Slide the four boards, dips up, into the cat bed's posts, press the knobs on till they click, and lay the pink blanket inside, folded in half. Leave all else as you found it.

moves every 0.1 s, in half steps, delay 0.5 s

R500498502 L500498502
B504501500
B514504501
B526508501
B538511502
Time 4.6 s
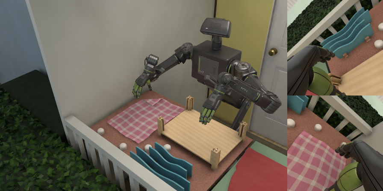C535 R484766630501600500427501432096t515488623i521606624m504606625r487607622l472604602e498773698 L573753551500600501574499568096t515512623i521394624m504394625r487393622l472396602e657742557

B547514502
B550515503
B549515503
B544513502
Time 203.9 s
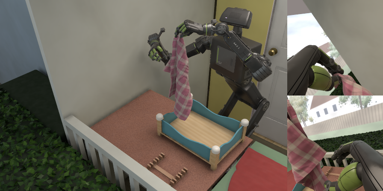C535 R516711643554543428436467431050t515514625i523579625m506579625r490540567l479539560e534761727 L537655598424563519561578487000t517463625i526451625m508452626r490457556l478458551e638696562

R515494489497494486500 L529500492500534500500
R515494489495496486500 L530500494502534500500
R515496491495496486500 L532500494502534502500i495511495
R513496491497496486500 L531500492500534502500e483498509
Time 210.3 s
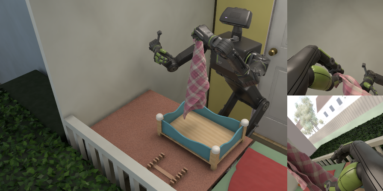C535 R524708636572517433435482426050t515514625i523579625m506579625r490540567l479539560e537766720 L559655593460559570530581449000t517463625i526451625m508452626r490457556l478458551e626703565

R515498491504496500500t500505500i500495500m500495500
R532496477510492499500
R548494466516488501500t500505500i500495500m500495500
R557492459520486500500t500501500i500499500m500499500
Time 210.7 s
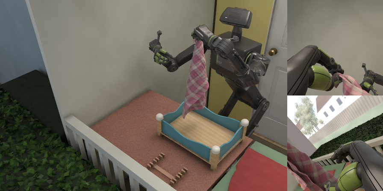C535 R524708636572517433435482426050t515514625i523579625m506579625r490540567l479539560e537766720 L559655593460559570530581449000t517463625i526451625m508452626r490457556l478458551e626703565

R561494457522484500500t500506499i500497499m500497499r500500499l500500499
R561494457522484500500t500502500i500498500m500498500
R559494457520484500500t500506499i500497500m500497499
R555494462520486500500t500499500i500501500m500501500
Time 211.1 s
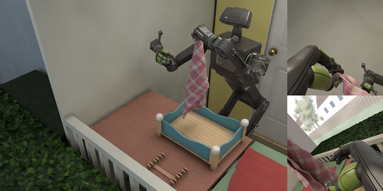C535 R530708631576521438439488421041t515519625i523574625m506574625r490540567l479539560e536763717 L558655593460559570530581449000t517463625i526451625m508452626r490457556l478458551e626703565

R548498470514490501500i501500500m500500501
R538502479508494499500i500501500l500500501
R531504486
R529504488 L502498504
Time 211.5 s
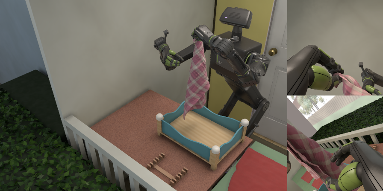C535 R543707622582530452449501414034t515523624i523572625m506572625r490540566l479539559e533755709 L559655593460559570530581449000t517463625i526451625m508452626r490457556l478458551e626703565

R527506490i500499500m500500499
R529508490
R529510490
R529508490
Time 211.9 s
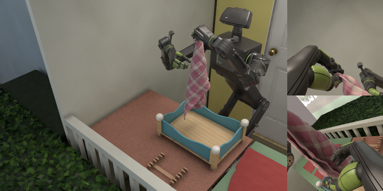C535 R552708617585533459454508411036t515522624i524572625m506572626r490540566l479539560e533752703 L559655593460559570530581449000t517463625i526451625m508452626r490457556l478458551e626703565

R529508490
R529508490
R527508490
R523506492
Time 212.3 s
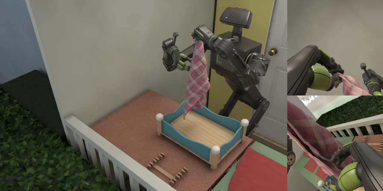C535 R558710614585533459454507412035t515521624i524571625m506572625r490540566l479539560e534754702 L559655593460559570530581449000t517463625i526451625m508452626r490457556l478458551e626703565

R516504497
hold
hold
hold
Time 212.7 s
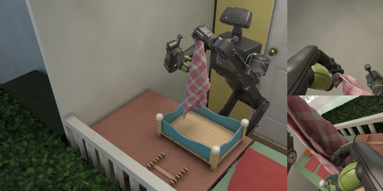C535 R564712611585533459454507412035t515521624i524571625m506572625r490540566l479539560e535756700 L559655593460559570530581449000t517463625i526451625m508452626r490457556l478458551e626703565

hold
hold
R500498504
hold
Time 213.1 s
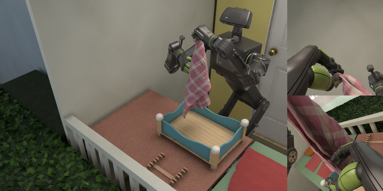C535 R566713610585533459454507412035t515521624i524571625m506572625r490540566l479539560e536757699 L559655593460559570530581449000t517463625i526451625m508452626r490457556l478458551e626703565

R500498504
hold
hold
hold
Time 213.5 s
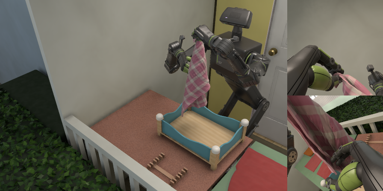C535 R566713610585533459454507412035t515521624i524571625m506572625r490540566l479539560e536757699 L559655593460559570530581449000t517463625i526451625m508452626r490457556l478458551e626703565

hold
hold
hold
hold
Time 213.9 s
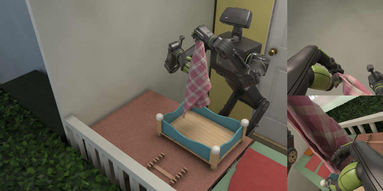C535 R565713610585533459454507412035t515521624i524571625m506572625r490540566l479539560e536757699 L559655593460559570530581449000t517463625i526451625m508452626r490457556l478458551e626703565

hold
hold
hold
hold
